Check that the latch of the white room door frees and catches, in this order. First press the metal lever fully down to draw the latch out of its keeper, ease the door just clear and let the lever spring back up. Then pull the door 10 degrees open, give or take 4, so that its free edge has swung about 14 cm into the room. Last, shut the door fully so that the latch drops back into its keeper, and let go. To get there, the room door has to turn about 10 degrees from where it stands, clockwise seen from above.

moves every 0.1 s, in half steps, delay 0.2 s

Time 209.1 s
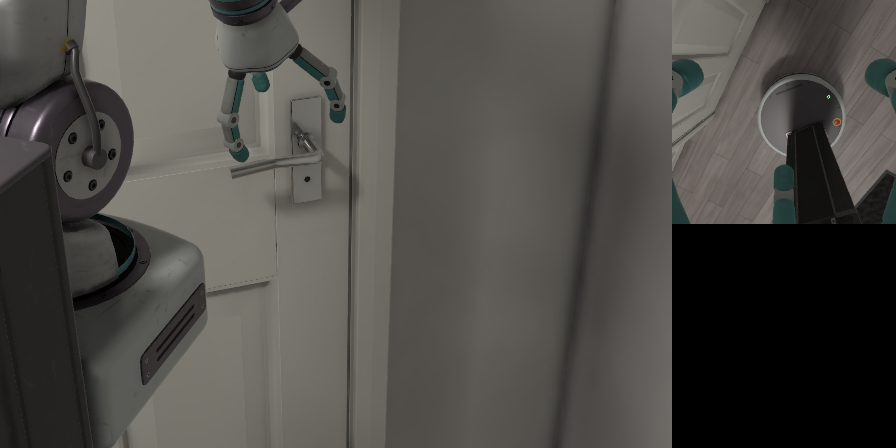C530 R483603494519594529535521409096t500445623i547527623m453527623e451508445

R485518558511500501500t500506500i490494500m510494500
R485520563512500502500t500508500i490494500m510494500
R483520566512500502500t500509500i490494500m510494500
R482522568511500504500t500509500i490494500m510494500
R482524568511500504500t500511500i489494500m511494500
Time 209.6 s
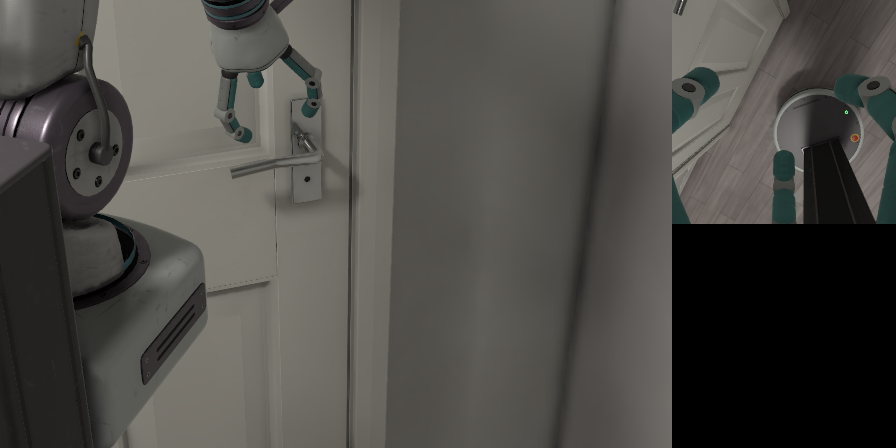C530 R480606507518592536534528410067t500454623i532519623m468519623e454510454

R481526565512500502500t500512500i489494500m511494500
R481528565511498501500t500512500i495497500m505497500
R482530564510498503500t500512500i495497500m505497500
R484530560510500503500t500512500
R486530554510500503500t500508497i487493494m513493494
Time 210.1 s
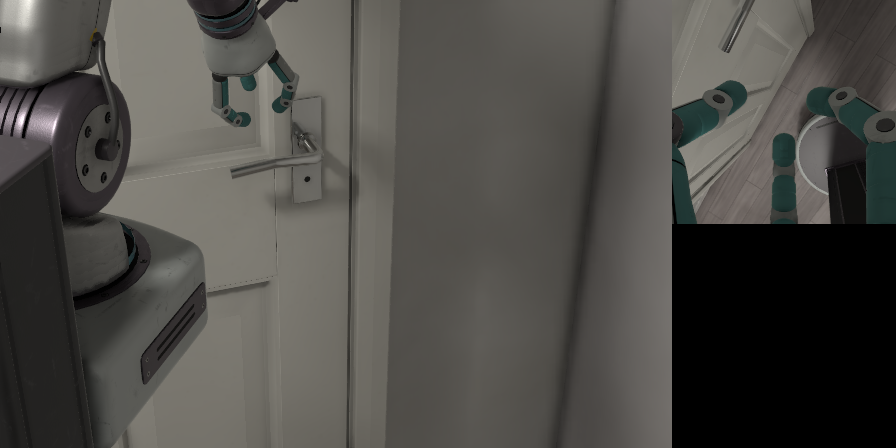C530 R476613524516588544534537414034t500471623i518511623m482511623e456516468

R486532549510500503500t500504500i498499500m502499500
R486532545510500503500t500508497i489494495m511494495
R489532540510500503500t500515493i483490489m517490489
R490532534508500502500t500499501i504502502m496502502
R493532528508500502500
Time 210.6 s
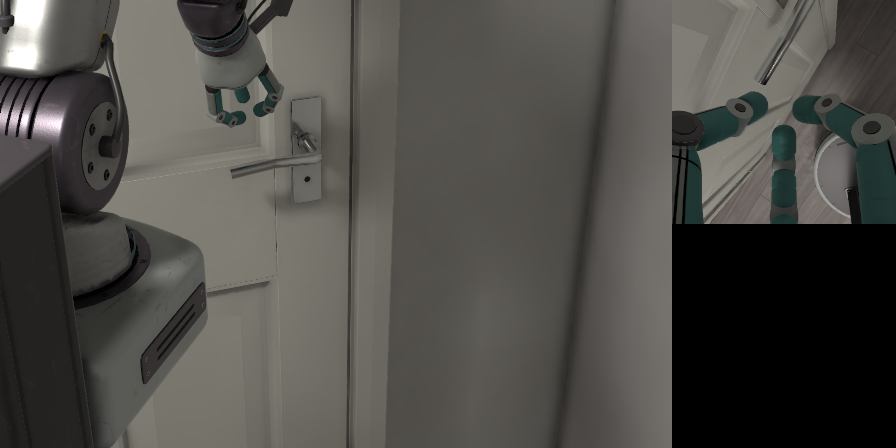C530 R472621539514585550533544416015t500483622i511506621m489506621e456524480

R494528522506500501500
R496526516506500501500
R496522511503502502500
R498520508503502502500
R499514506503502502500
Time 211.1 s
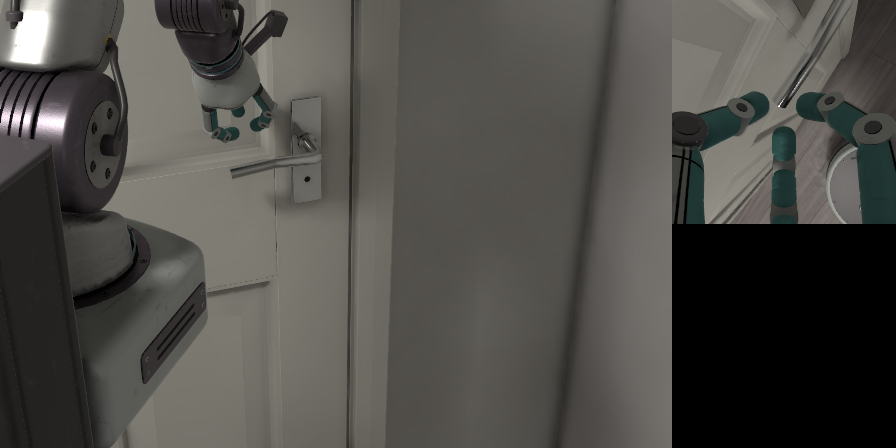C530 R470628546513582555532549419020t500483623i514508623m486508623e456532487

R501512503
R500508500
R501504498502500501500
hold
hold
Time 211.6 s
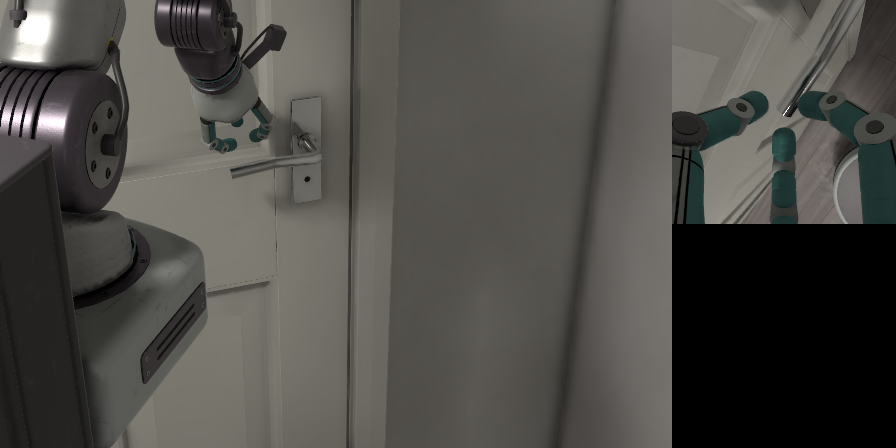C530 R469632548513582556530551419021t500482623i515508623m485508623e456535490

hold
hold
hold
R505498496
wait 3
R505508503500500500500t500505500i495497500m505497500
R508518507
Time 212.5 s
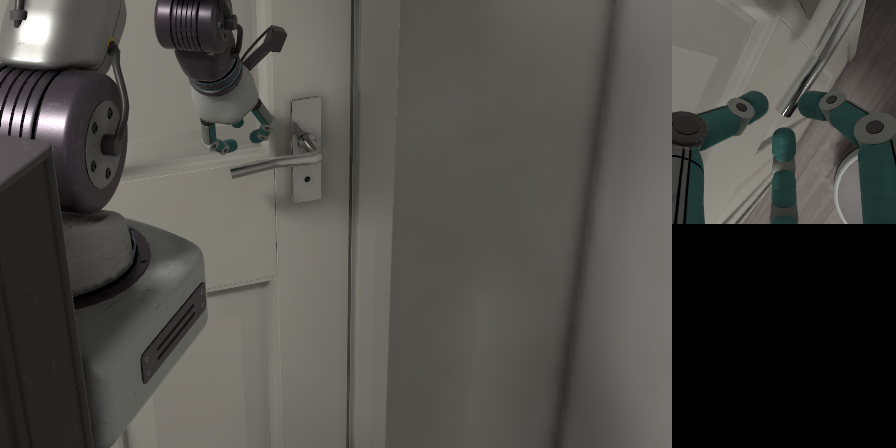C530 R469632548513581557530551420021t500482623i515508623m485508623e456535490

R508526509t500505500
R508528509t500505500i495497500m505497500
R508524507t500505500i495497500m505497500
R504518500t500505500i495497500m505497500
R504510498t500505500i495497499m505497499
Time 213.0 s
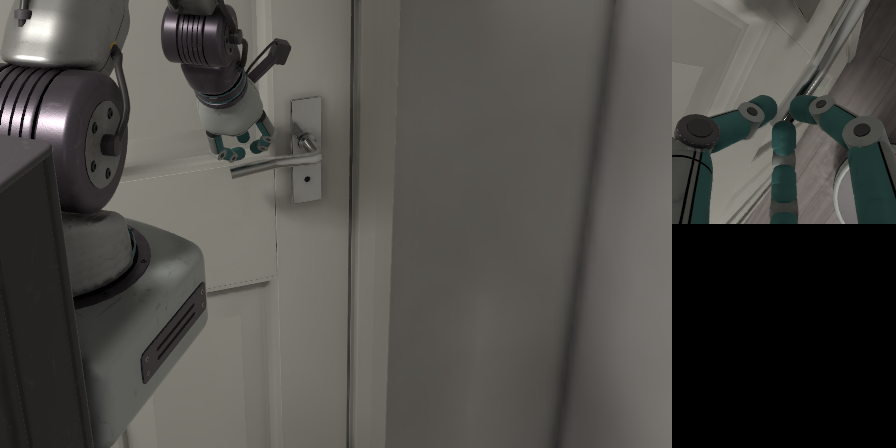C530 R470638550513581556530551419008t500489623i509505624m491505624e457540493

Rt500505500i496497499m504497499
Ri498499499m502499499
Rt500504498i493496497m507496497
Rt500504497i493496496m507496496
R501504498i494496497m506496497
R501512498t500501499i498499498m502499498
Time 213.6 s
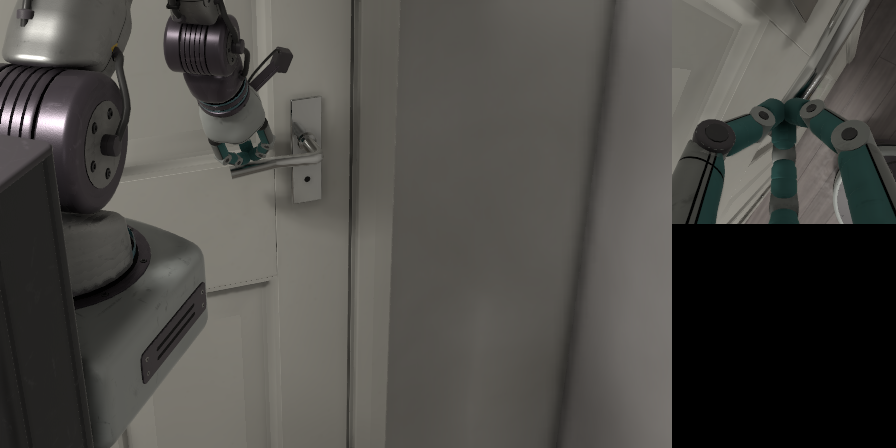C530 R471640551514581557530551419000t500494624i505503624m495503624e458542495

R502524497498496499500t500498500i502501499m498501499
R502532497497490494500t500497500i503502499m497502499
R504540498494484490500
R506546501493482489500m495503501
R510548503491480488500i503502501m495503502
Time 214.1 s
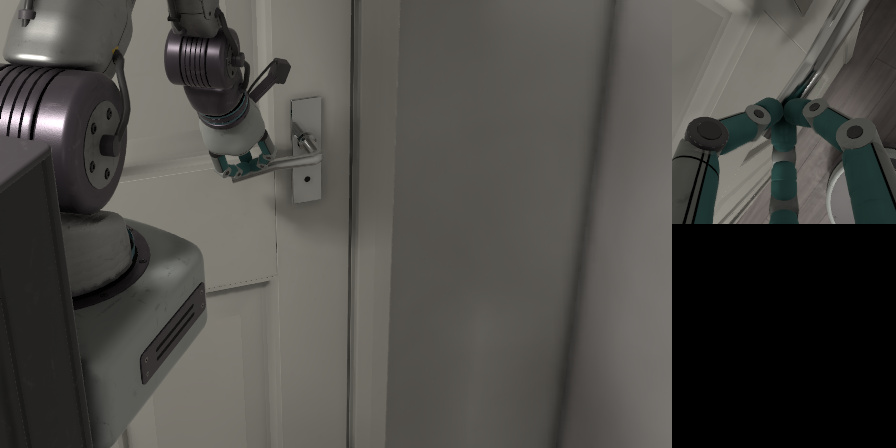C530 R471644550513582556535549420001t500491623i506504622m495503622e458545496

R513548505491480488500i504502502
R516546504491480488500i505503503m497502502
R518542505491482488500i507504505
R519538504493482489500i508505506m501500500
R522532501493484489500i510506507
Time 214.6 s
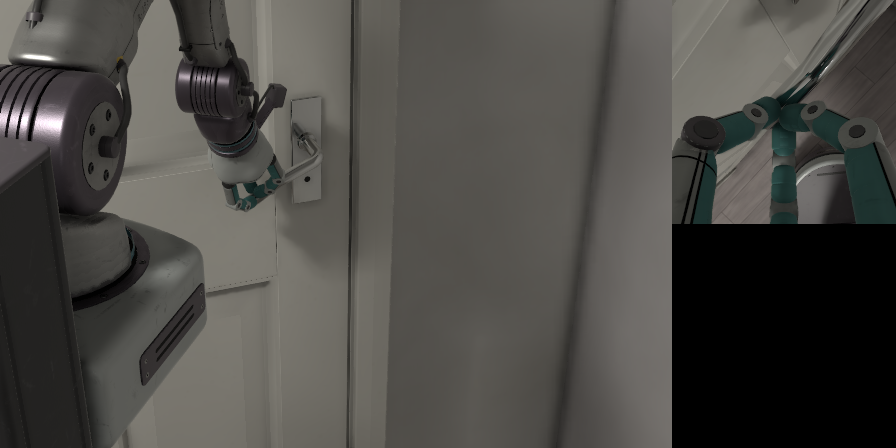C530 R473654551513584552553539424004t500490623i504502619m490506624e460553500

R523528499494486490500i511507507m502499499
R523524499496488491500i513507507
R519520499498490492500i513507507
R519518499498494495500t500506498i504502502
Rt500507497i496498498
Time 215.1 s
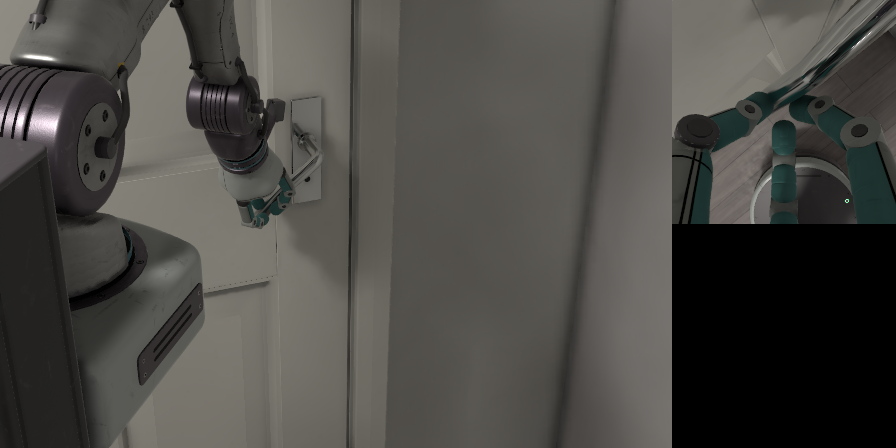C530 R476660551515585551565531430012t500485625i512507625m491505623e462559501

Rt500508497i494496497
R518516501496500500500t500510497i495497497
Rt500506497i495497497m501499499
Rt500506497i492496496m505497497
R519516499m504497498
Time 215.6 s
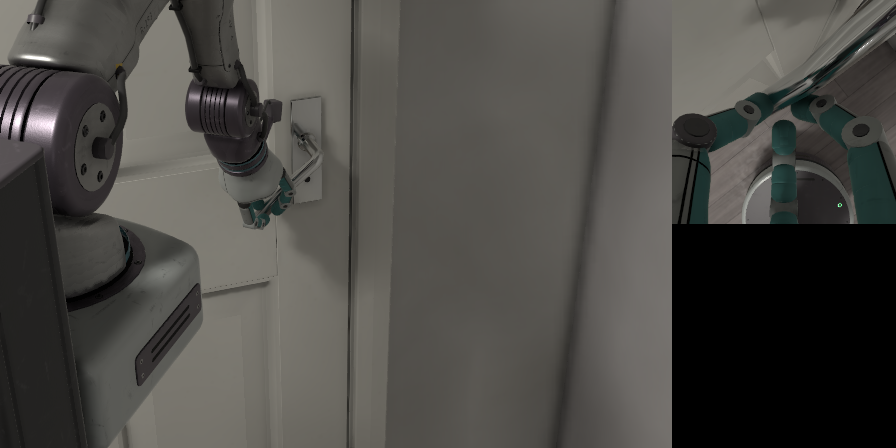C530 R476660551515584552567529432011t500486624i510506624m491505623e463559501

R518514496497502501500t500506498i497498498m502499499
R517512494498504503500t500503499
R517510491498506503500t500504499i498499499m501499500
R516508488498506503500
R515506486498506503500m501499499
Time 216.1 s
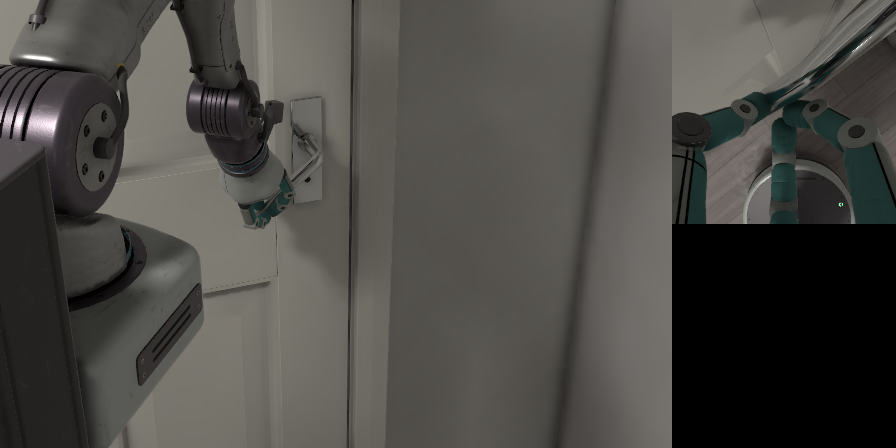C530 R476660550515584551566530431006t500484623i506503622m494503622e463559501

R514504483498508503500
R513502482500508504500t500506498
R510500483500508504500
R504494484501512507500
R502488485501514510500
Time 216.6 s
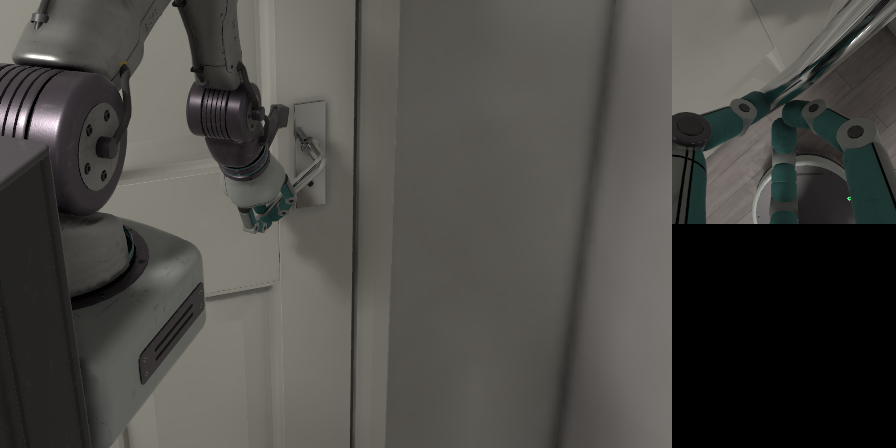C530 R476660547515585551562532428006t500484623i505503622m494503621e463558501

R500484488504516509500
R498482492504514509500
R498484495505512507500
R499486497505510507500
R503492499
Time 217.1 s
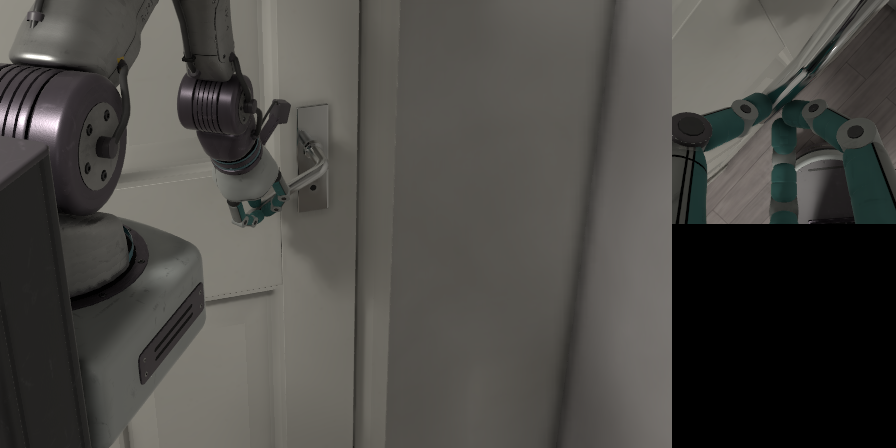C530 R474656544515584552551538423006t500485623i505503622m494503621e462554499

R505498498501504503500
hold
hold
R505500498499502502500t500503499
R505496498501504503500t500499500i504502501m496502501
R504496500t500491500i513508501m487508502
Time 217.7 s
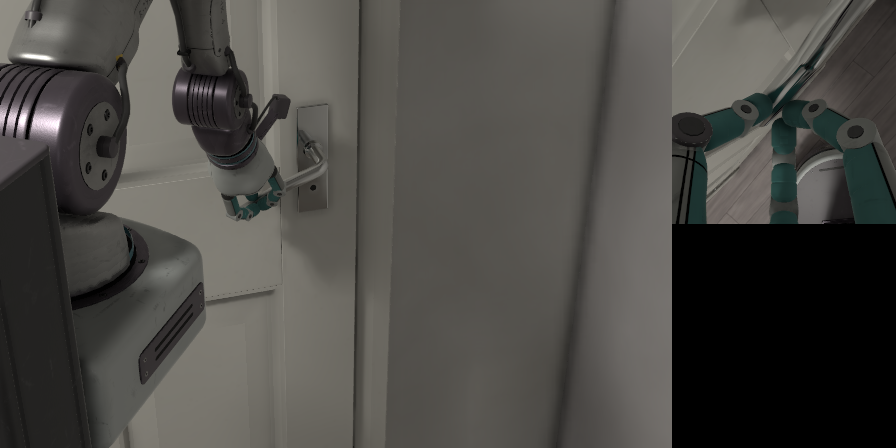C530 R473654544515584553547541422005t500485623i505503622m494503621e461552499

R504498500t500486501i520511502m481511502
R505500498t500485501i517510501m483510501
R505502498499502502500t500490500
Rt500496499
R502498497t500500499
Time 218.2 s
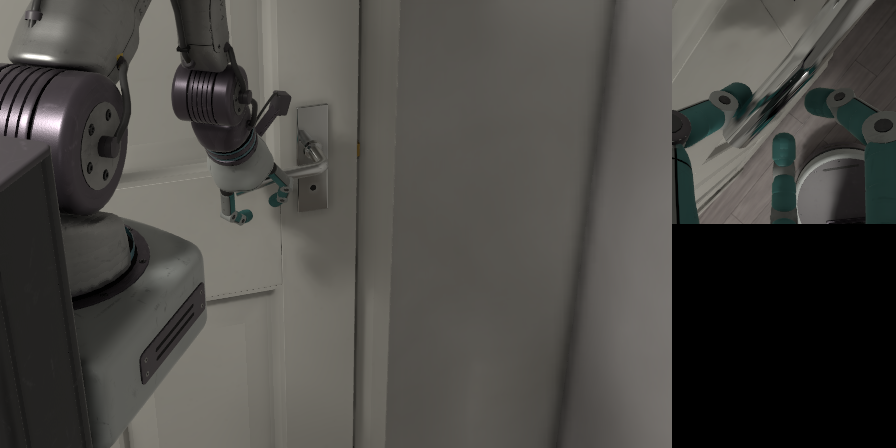C530 R473653544515584553545542421039t500470624i521512623m479512623e461551498

Rt500502500
R504500498503504502500t500511500i489494500m510494500
R508502502506510506500t500511500
R511506504507516508500t500512500i489494500m511494500
R513506505508518509500t500504500i492496499m511494499
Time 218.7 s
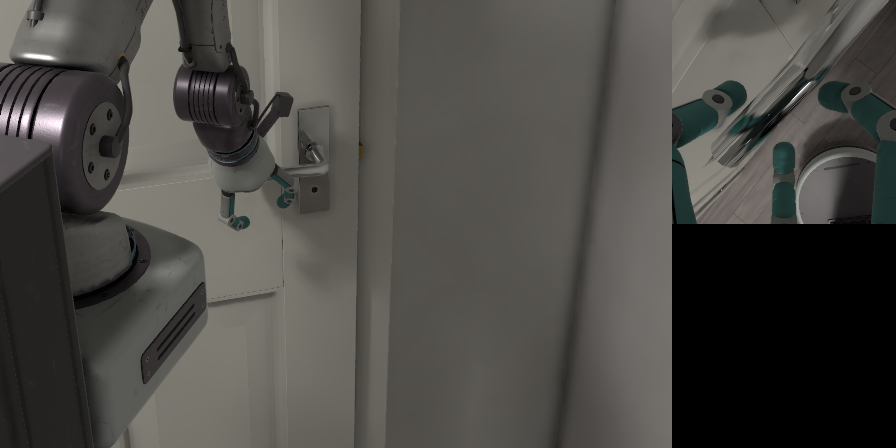C530 R474653544515583553543543421044t500470623i524514623m475514623e461551498

R513504494508516507500t500501499i497498498m503498498
R511500476504512505500
R510500462503508502500t500505498i495497498m502499498
R511498453502508501500t500508499i496498499
R510498450501508503500m503498500
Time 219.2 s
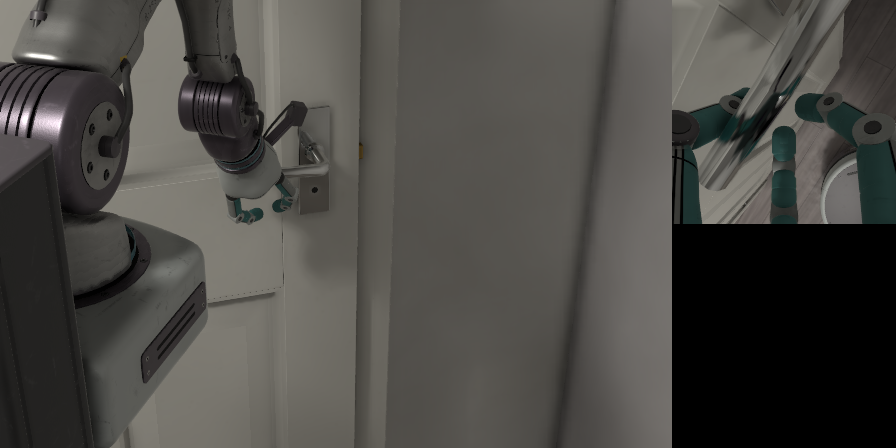C530 R476654544517582555530549418022t500477623i513507622m487508622e463553499

R509498452501506503500
R506500462502506501500
R504500472t500501500i499499500m501499500
R503500483500502500500t500502501i501500502m501500502
Rt500503501
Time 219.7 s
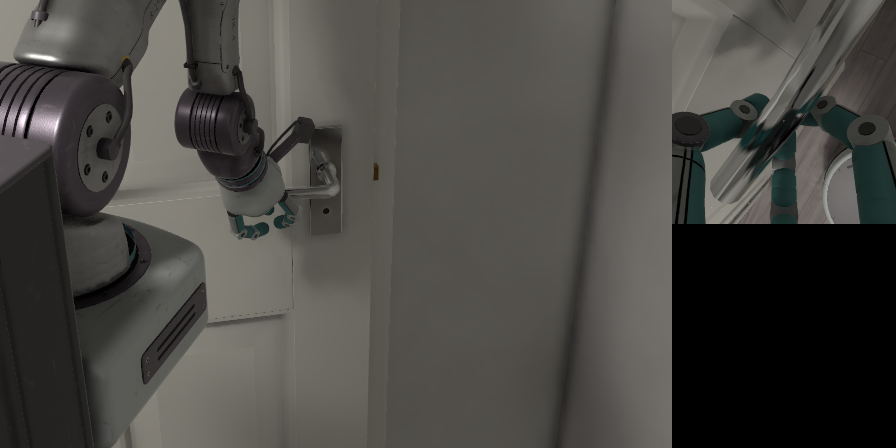C530 R478654533519581555524551417012t500485622i509505621m490506621e466551497

Rt500503501
Rt500502499i497498499m503498499
Rt500503499i494497498m505497498
Rt500501500i499500500m499500500
Rm498501501
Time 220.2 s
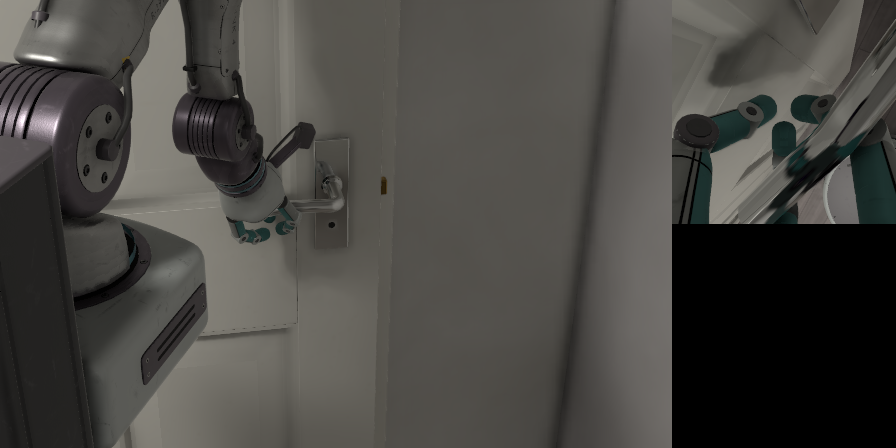C530 R478654531520581555524551417010t500488623i510506623m490506623e466551497

R502498501t500497501i504503501m496502501
R502498505500498500500
R499496518500496500500t500498500m498501500
R497496530500494500500
R495494545501492498500i501500500
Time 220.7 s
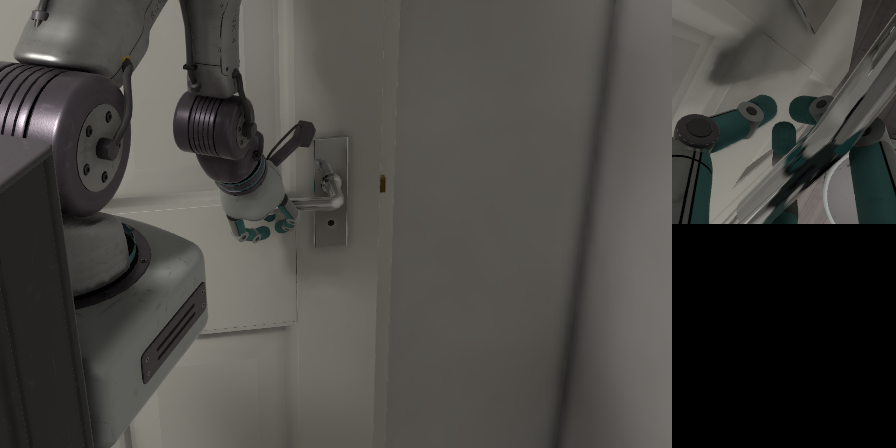C530 R478654532520581555524550417011t500487623i510506623m490506623e466551497

R493494553499490497500
R493494553499490497500
R492494551498490499500
R492496542498492499500
R494498535498494499500
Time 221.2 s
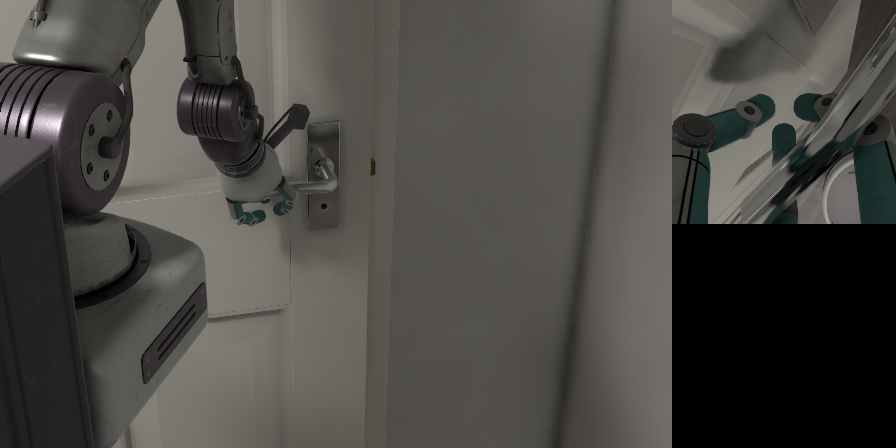C530 R476653543517581556530550419014t500487623i512507623m489507623e463552498

R492498530501494498500
R493498528501494498500
R492500526
R494498522500496500500
R494498519500496500500
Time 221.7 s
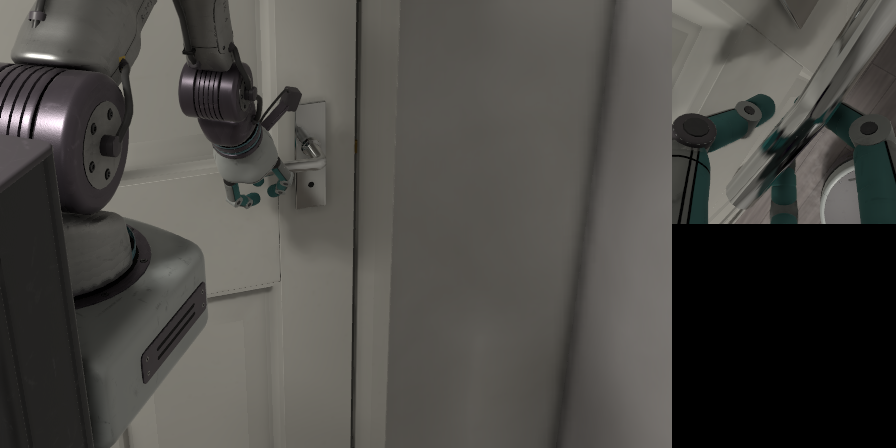C530 R474653553515581556535549420014t500487623i512507623m489507623e461554500

R495496520501496498500i498499500
R495496525501496498500
R496496523i496498499
R499496518499496497500i495497499
Ri494497498
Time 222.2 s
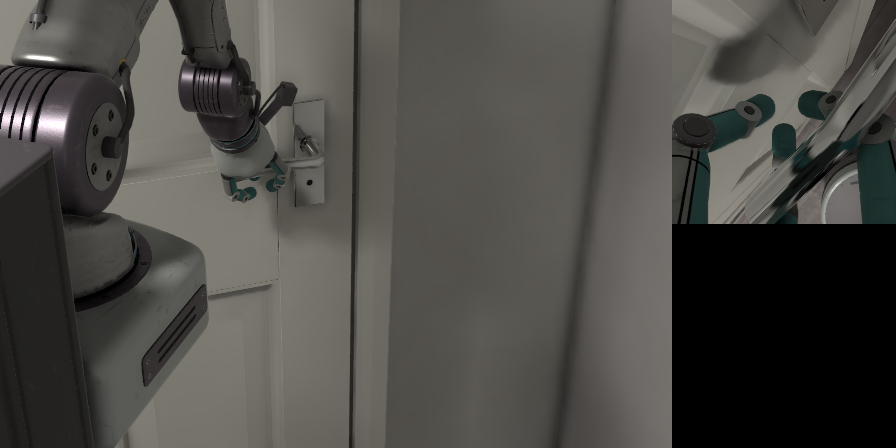C530 R473653557513581557537549421016t500487623i515509624m489507623e459556501

R505498496
R508500486500502500500i494496498
R511504476500504500500
R513506468500504500500i496498499
R513506468500504500500i501501500
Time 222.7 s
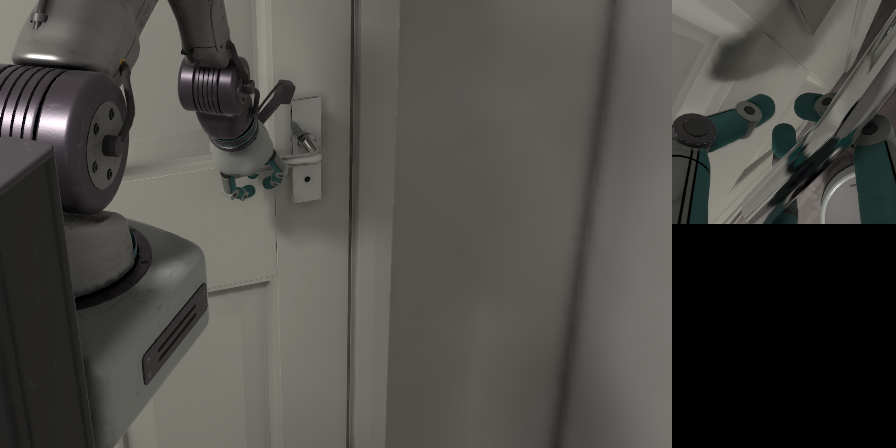C530 R472654558513581557537549421013t500487623i511506623m489507623e459556501

R511504472499504502500
R508502482i503502501
R506502490
hold
Rt500503499
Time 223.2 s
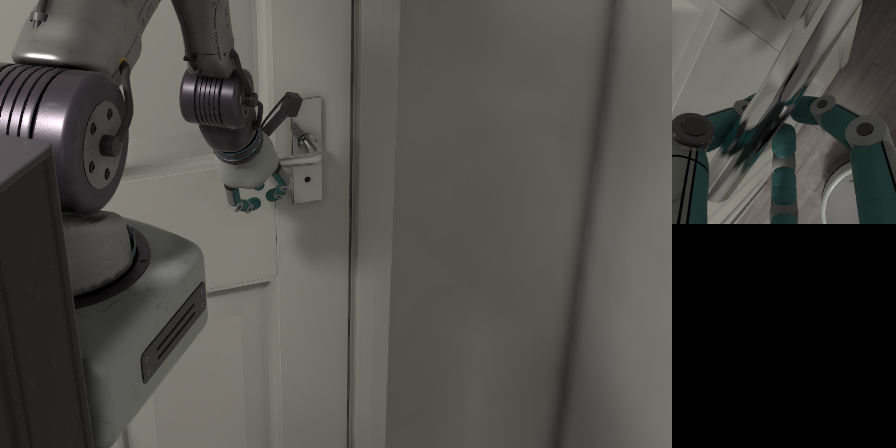C530 R474655553515581556534549420013t500485624i510506622m489507623e461556500

R501498494t500504499
Rt500498499i506504500m494503500
R497496501t500484499i516509500m484509500
R496492507502498501500t500473498i522512500m479512500
R494488510t500475498
R495486509500496500500t500489500m489506500
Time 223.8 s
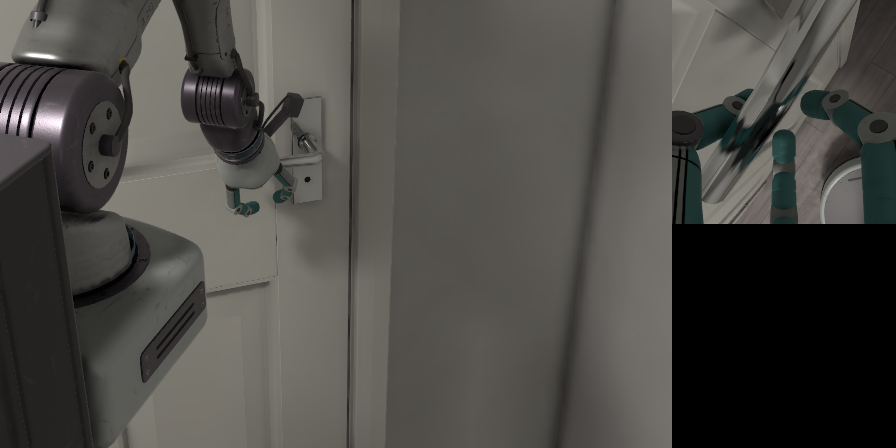C530 R475655553515582556534549420033t500476623i519511623m481511623e461556500

R496480502t500500501
R498474495501498498500
R501464482
R502456471t500501500
R503442458500502500500
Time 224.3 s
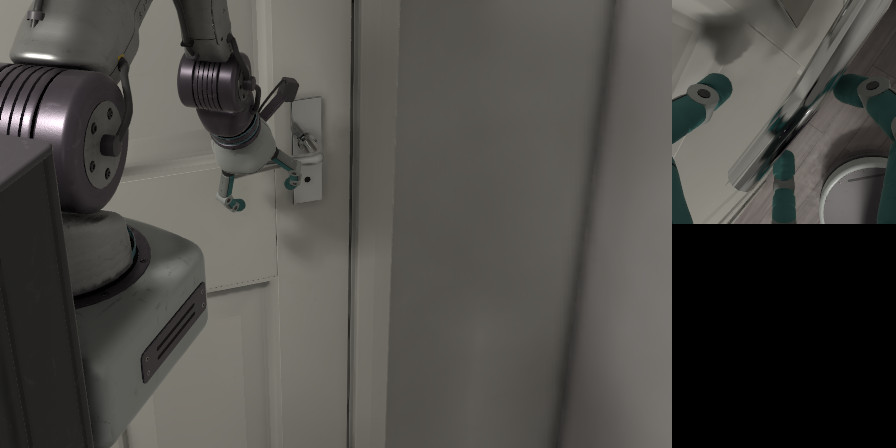C530 R474650554514581557536549421064t500460623i533519623m467519623e460553499

R502434448
R498428439500502500500
R495430435500502500500
R496440442499504502500
R496456454
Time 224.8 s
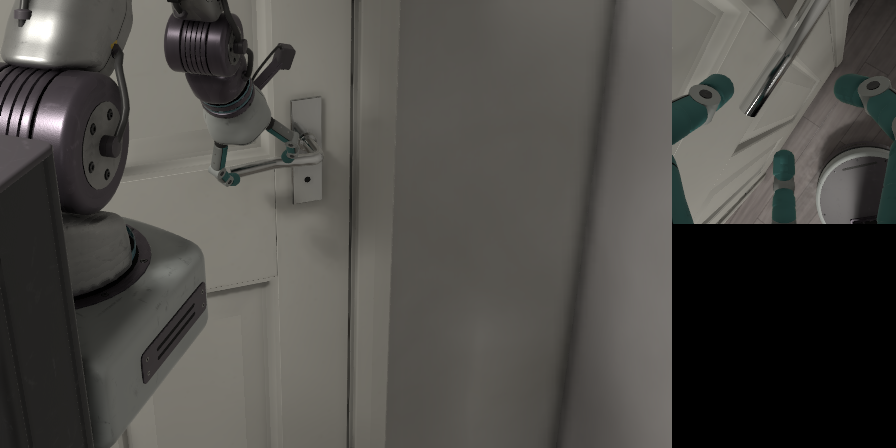C530 R473635542516581557536549420064t500461623i534519623m467519623e459538491

R499476474
hold
hold
R503500499
hold
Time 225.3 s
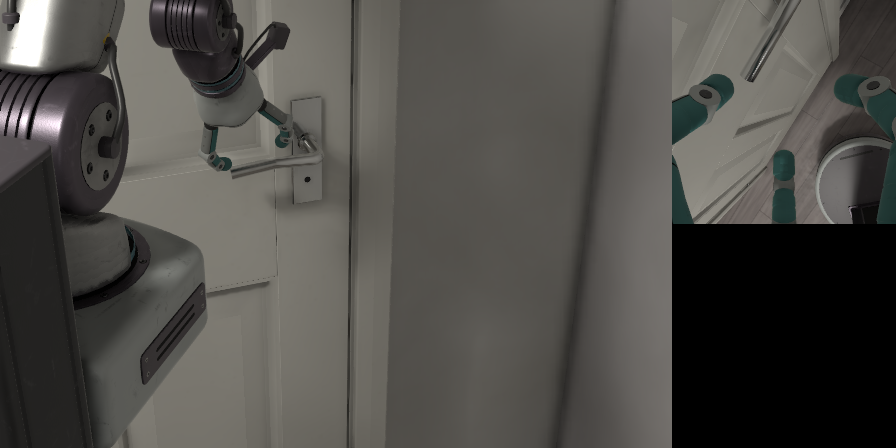C530 R472627535516581556534549420064t500461623i534519623m467519623e458528483

hold
hold
hold
hold
hold
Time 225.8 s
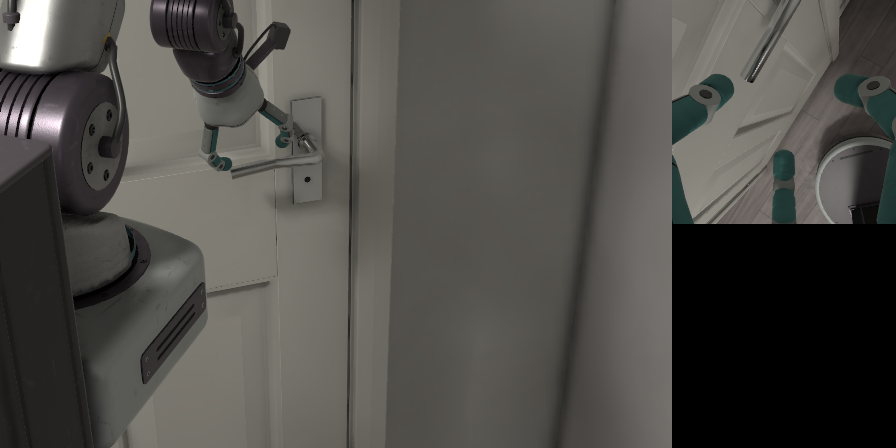C530 R472627535516581556534549419064t500461623i534519623m467519623e458528483

hold
hold
hold
hold
hold
